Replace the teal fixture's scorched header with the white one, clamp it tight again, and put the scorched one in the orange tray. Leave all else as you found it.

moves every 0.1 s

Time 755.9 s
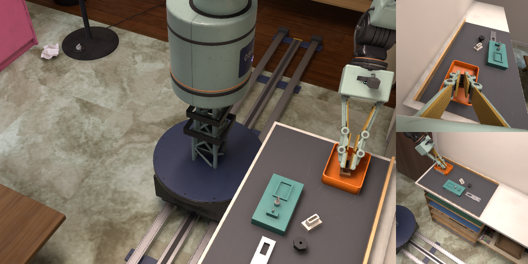C546 R601733449481573435404500528012e628553496

R500503500
hold
hold
R500500500500500500522
hold
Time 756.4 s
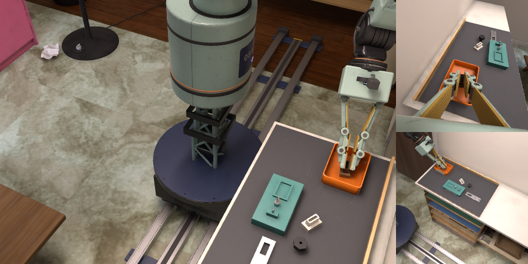C546 R601733449481574435404500528013e628553496

hold
hold
hold
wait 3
R500493500
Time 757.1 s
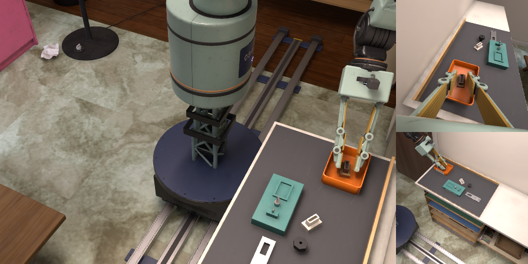C546 R601733449481573435404500528034e628553496

R499486498500499500512
R494479488500495500500
R490477476500490500500
R486481468500486500500
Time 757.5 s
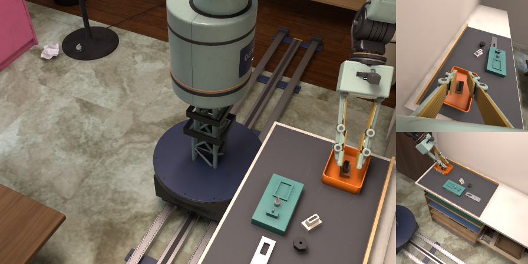C546 R600726446484573434403499523034e619545494

R484487466500484499500
R482493467500484499500
R482494469499484499500
R482496471499484499500
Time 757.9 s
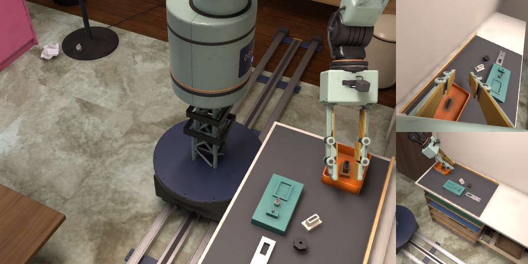C546 R593721431498574433400499501046e598541479

R481498473499484499500
R481499475499484499500
R480501477499484499500
R479502479499484498500
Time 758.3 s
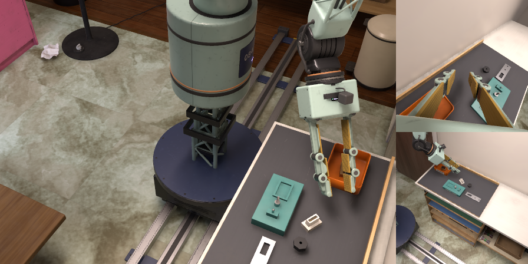C546 R585720420513573433402498479046e576541465

R478503480500484498500
R478505481500484498500
R477507482500484498500
R480509487500487498500
